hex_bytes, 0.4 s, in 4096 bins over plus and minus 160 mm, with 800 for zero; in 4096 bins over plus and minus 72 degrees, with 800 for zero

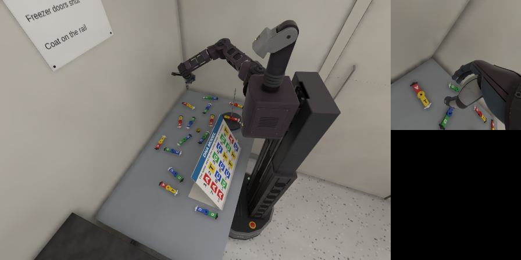R -82 769 1095, 0 100 0, 29 0 96, 40, tips 12 13 104, 20 65 105, 5 65 105, -9 34 56, -18 33 50. Base. Camera 1752, -3 76 65, 100 5 0

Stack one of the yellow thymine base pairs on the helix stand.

7FF8078EB800800800817800800800800800800800800800800800800800800800800800800
